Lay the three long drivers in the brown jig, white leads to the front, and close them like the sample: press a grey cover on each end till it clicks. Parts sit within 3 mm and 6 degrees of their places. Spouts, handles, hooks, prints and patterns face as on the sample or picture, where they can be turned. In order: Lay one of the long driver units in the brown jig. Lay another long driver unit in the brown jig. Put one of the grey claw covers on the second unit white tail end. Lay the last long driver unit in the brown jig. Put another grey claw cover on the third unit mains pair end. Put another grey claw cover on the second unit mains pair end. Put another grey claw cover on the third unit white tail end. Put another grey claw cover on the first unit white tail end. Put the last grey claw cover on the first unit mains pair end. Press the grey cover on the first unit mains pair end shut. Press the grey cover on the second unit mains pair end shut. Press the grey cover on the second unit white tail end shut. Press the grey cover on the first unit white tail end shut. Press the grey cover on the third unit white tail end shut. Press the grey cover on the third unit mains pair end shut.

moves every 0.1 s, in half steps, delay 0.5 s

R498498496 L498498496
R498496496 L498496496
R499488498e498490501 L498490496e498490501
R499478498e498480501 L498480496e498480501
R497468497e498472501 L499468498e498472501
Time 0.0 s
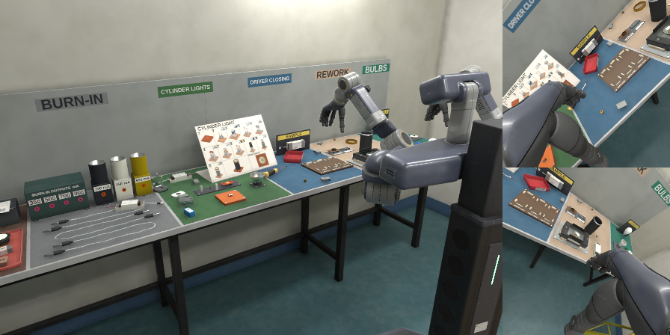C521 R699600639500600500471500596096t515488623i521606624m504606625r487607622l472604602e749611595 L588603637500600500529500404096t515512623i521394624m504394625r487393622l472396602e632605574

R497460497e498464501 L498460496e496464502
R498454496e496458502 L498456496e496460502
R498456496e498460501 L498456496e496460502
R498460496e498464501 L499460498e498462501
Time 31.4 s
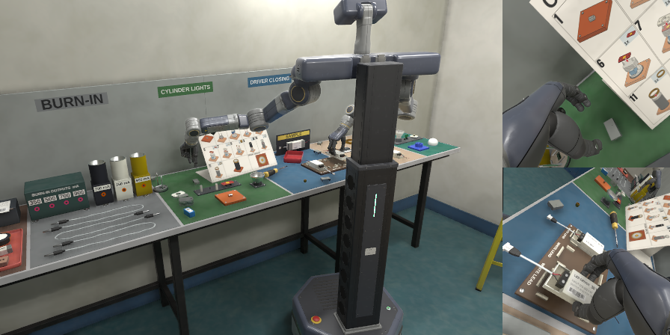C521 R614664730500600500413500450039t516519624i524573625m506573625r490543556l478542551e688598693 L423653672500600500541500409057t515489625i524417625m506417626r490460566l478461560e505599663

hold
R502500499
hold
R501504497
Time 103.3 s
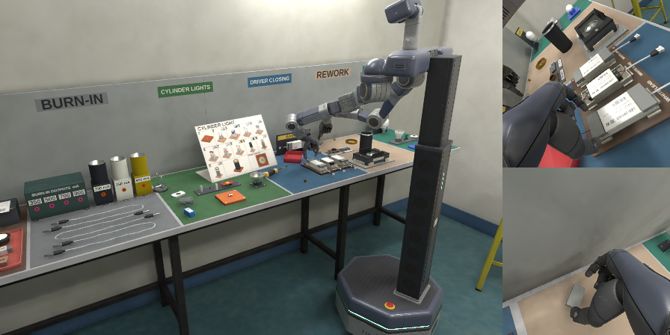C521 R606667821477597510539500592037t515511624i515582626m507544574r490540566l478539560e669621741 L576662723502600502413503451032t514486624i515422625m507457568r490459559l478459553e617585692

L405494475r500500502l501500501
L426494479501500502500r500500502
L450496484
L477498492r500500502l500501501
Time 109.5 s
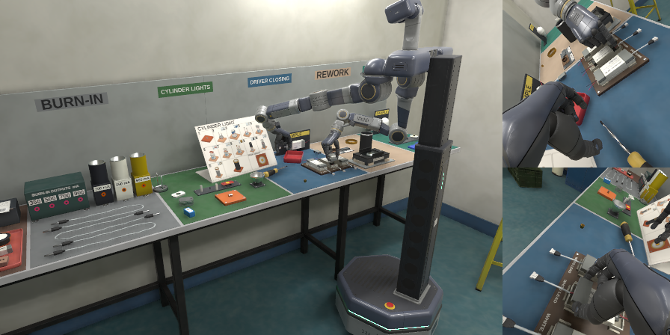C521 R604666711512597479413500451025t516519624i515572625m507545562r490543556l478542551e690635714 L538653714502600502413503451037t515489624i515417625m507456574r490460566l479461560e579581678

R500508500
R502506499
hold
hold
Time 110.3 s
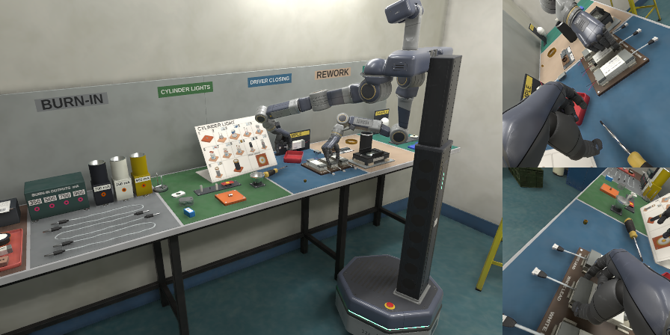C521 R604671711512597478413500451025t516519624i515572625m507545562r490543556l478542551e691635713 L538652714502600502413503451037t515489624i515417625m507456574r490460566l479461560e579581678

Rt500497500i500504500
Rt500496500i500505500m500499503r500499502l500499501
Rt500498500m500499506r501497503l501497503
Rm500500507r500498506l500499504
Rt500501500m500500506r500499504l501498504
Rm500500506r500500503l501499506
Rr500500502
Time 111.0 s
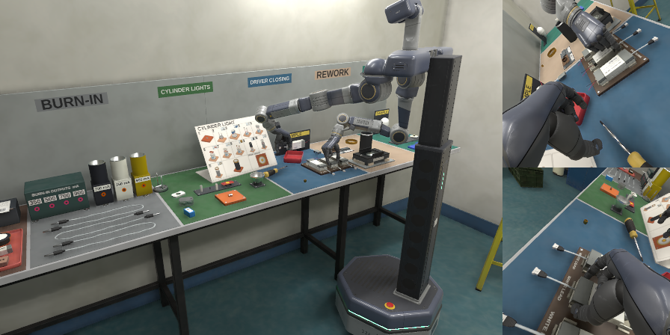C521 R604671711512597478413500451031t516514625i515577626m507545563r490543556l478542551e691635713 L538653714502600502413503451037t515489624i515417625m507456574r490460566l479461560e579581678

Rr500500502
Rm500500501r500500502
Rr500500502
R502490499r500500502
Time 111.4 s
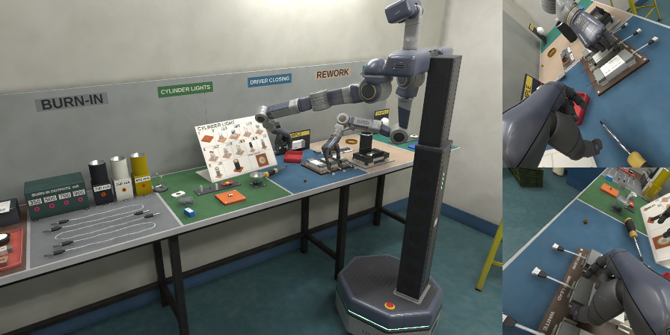C521 R604671711512597478413500451032t516514625i515579625m507544571r490540561l479539556e691635713 L538653714502600502413503451037t515489624i515417625m507456574r490460566l479461560e579581678

R502472499r500500502
R501450502
R500434504501504502500
R499436524503518501500t499497500i500504500
R496452556505538502500
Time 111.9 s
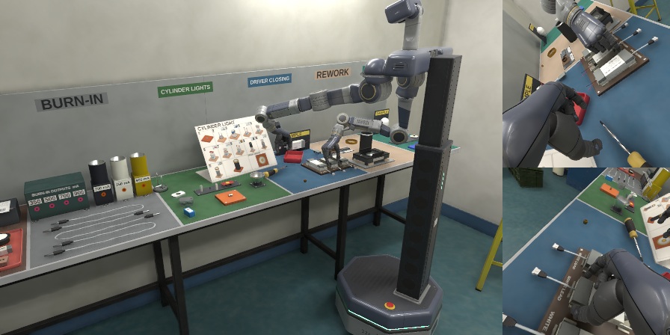C521 R604671711512597478413500451032t516514625i515579625m507544574r490540564l479539559e691635713 L538653714502600502413503451037t515489624i515417625m507456574r490460566l479461560e579581678

R492472579508554503500
R491488586510560502500t500498500
R491498586511560500500
R491500586511560500500
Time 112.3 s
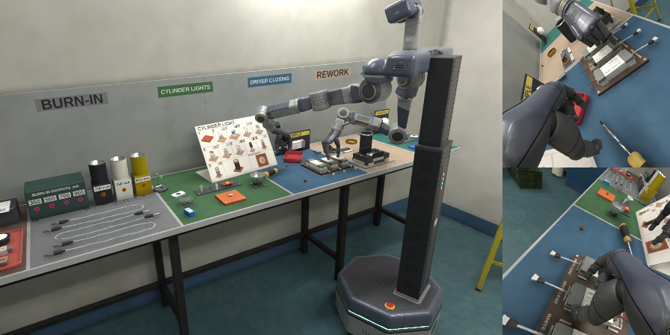C521 R604660712511597479412500453032t516514625i515579625m507544574r490540566l479539559e689635716 L538653714502600502413503451037t515489624i515417625m507456574r490460566l479461560e579581678

R491498586511560500500
R491498586510560498500
R489500587509562496500
R486500586509562496500
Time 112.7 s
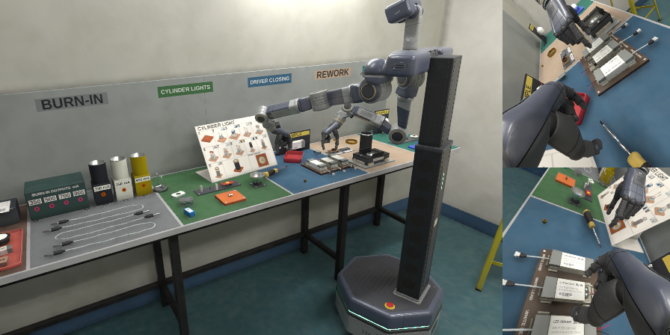C521 R601654729501598482400500492037t515511625i515583625m507544574r490540566l479539559e691635714 L538652714502600502413503451037t515489624i515417625m507456574r490460566l479461560e579581678

R488500585509560496500
R488500585508560494500e469484550
R487516577508556492500e468482548
R489544567506548493500
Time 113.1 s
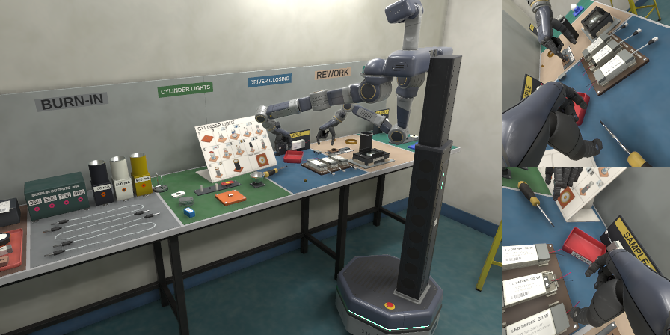C521 R599654749496599490407500537037t515511625i515583625m507544574r490540566l479539559e689635716 L538652714502600502413503451037t515489624i515417625m507456574r490460566l479461560e579581678

R493558546505534496500
R498554520504516498500
R502538504
hold
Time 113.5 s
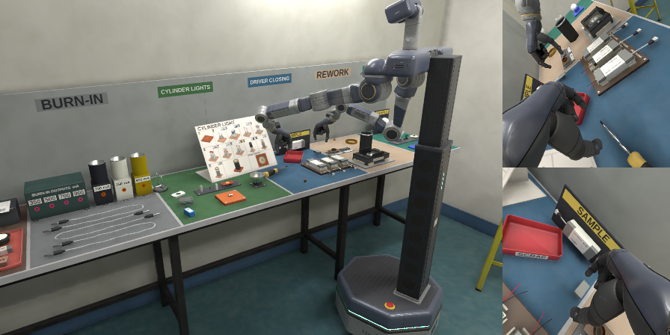C521 R596655769498600497433500574037t515511625i515583625m507544574r490540566l479539559e683632726 L538652714502600502413503451037t515489624i515417625m507456574r490460566l479461560e579581678

R503502497
hold
hold
R499510498
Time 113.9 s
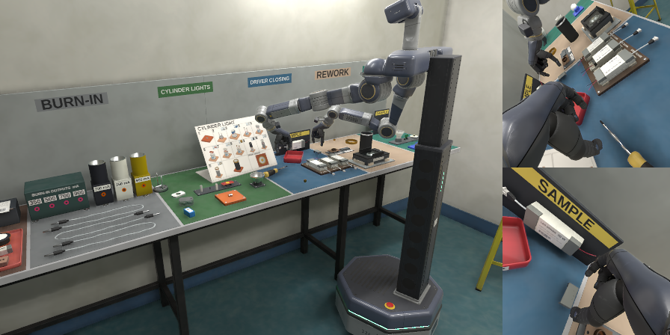C521 R594667778500600500450500586037t515511625i515583625m507544574r490540566l479539559e680631726 L538653714502600502413503451037t515489624i515417625m507456574r490460566l479461560e579581678

R499522498498500501500
R501528497
R501528497t500504500i500496500
R501526497t500505500i500495500
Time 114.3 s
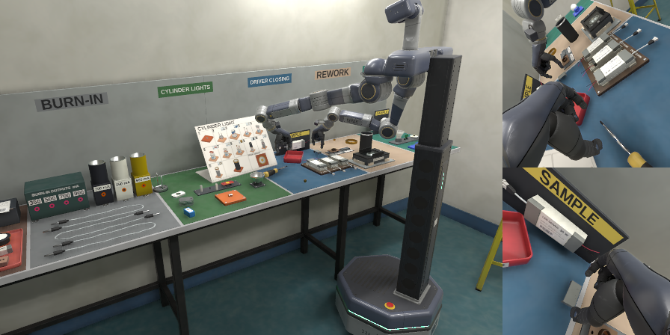C521 R595668777500600500450500586037t515511625i515583625m507544574r490540566l479539559e681631726 L538652714502600502413503451037t515489624i515417625m507456574r490460566l479461560e579581678

R501522497
Rt500504500i500495500
Rt500504500i500495500
R502498499i500495500
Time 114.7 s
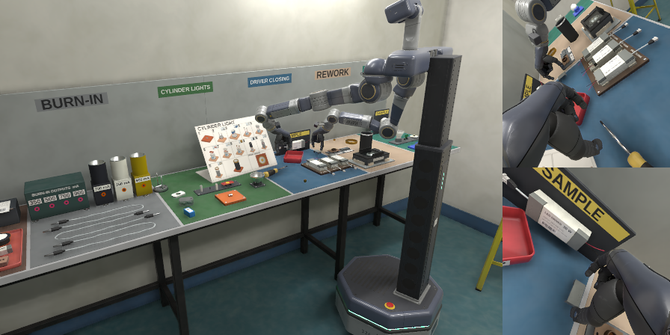C521 R594673777500600499450501586037t515511625i515583625m507544574r490540566l479539559e681631725 L538653714502600502413503451037t515489624i515417625m507456574r490460566l479461560e579581678

Rt500504500i500495500
Rt500502500i500497500
Rt501509498i501491498m500500499r500500499l500501499
Rt501515497i502485497m500500497r500500497l500500497
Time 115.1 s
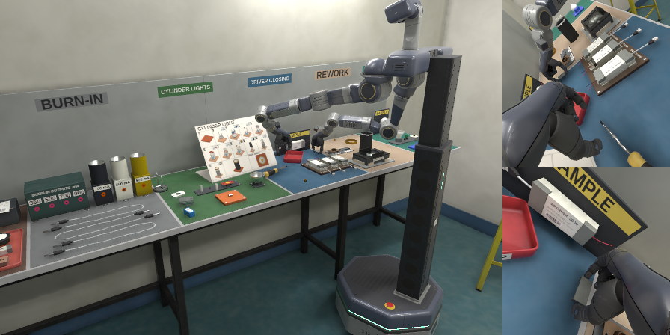C521 R594677777500600499450500586029t515516625i515577626m507544574r490540566l479539559e681632725 L538653714502600502413503451037t515489624i515417625m507456574r490460566l479461560e579581678

Rt501518496i502483496l501500497
R502496499t501518496i502482496m500500497r500500497l501500497
R502476499m500500497r500500497l501501497
R501452497m500500497
R500426494501496502500t501517497m500500497r500500497l500500498
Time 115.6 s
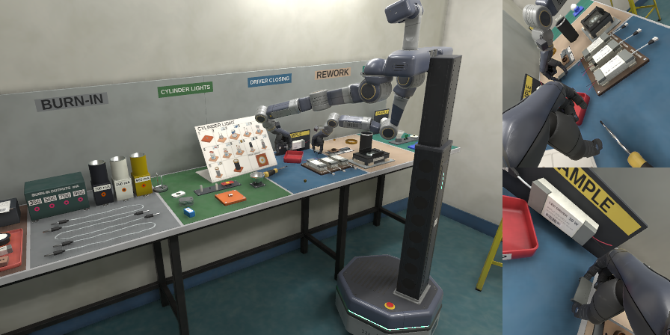C521 R594677777500600499450500586025t515518624i515573625m507544573r490540565l479539559e681632725 L538653714502600502413503451037t515489624i515417625m507456574r490460566l479461560e579581678

R501412487500490500500m500500497r500500497l500500498
R501422467500470500500
R499444446500448500500m500500497r500501498l500501498e515502505
R498470434500436500500
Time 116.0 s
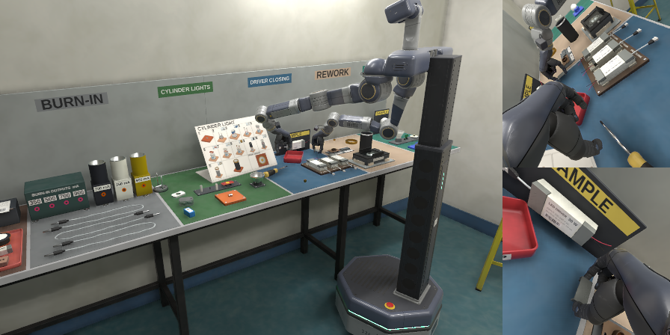C521 R594673777500600500450500586024t515519624i515573625m507544569r490540561l479540555e681631725 L538653714502600502413503451037t515489624i515417625m507456574r490460566l479461560e579581678

R497490432500432500500
R496498430500432500500m500501498r499501499l500501499
R497500432500432500500
R497500432500432500500
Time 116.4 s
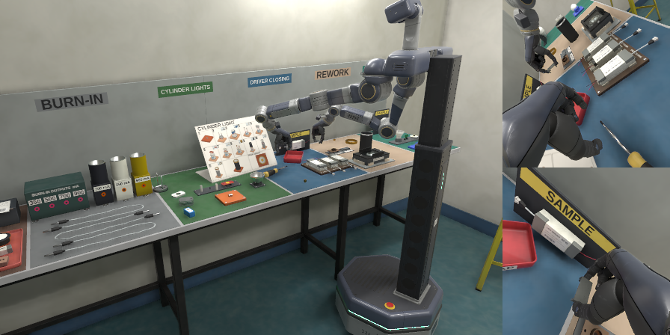C521 R594657772499600500436500577024t515519624i515572625m507544566r490540558l479540553e682631726 L538653714502600502413503451037t515489624i515417625m507456574r490460566l479461560e579581678

R497498432500432500500r500501499
R499498431500432500500
R500504433500434500500
R498522434500436500500
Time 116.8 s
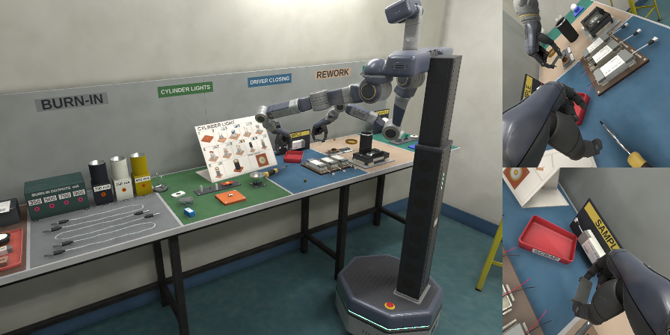C521 R593654757500600500407500536024t515519624i515572625m507545563r490541557l479541551e686633724 L538652714502600502413503451037t515489624i515417625m507456574r490460566l479461560e579581678

R497538441500442500500
R499546461500462500500e498496510
R501546482500482500500
R504528494
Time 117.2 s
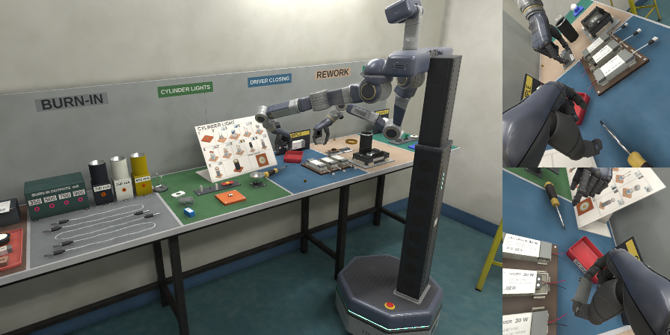C521 R593655742500600500401500485025t515519624i515572625m507545563r490542556l478541551e686632726 L538652714502600502413503451037t515489624i515417625m507456574r490460566l479461560e579581678

R503510497
R502500499
hold
hold
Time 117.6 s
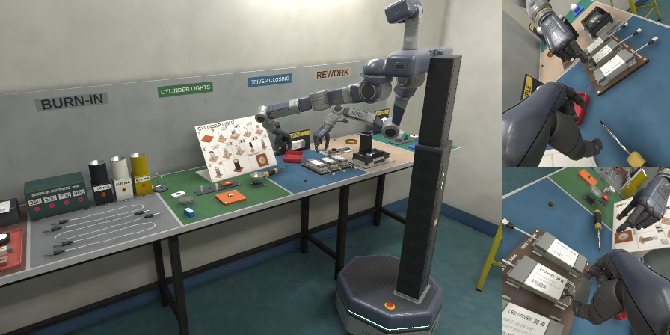C521 R592663732500600500412500452025t515519624i515572625m507545563r490542556l478541551e685631728 L538653714502600502413503451037t515489624i515417625m507456574r490460566l479461560e579581678

R503504497498500501500
R505510496
R505514496
R503514497
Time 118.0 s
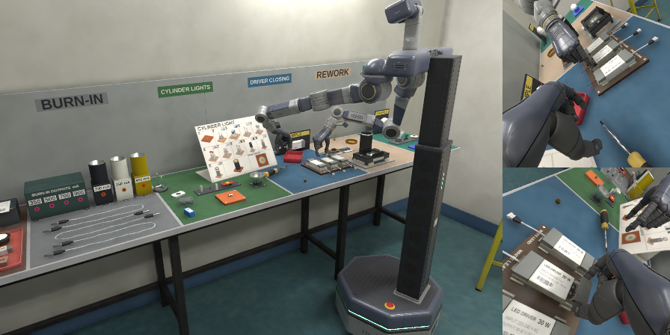C521 R592666732500600500413500451025t515519624i515572625m507545563r490542556l478541551e685631727 L538652714502600502413503451037t515489624i515417625m507456574r490460566l479461560e579581678

R501512497
R503510497
R503510497
R502508499
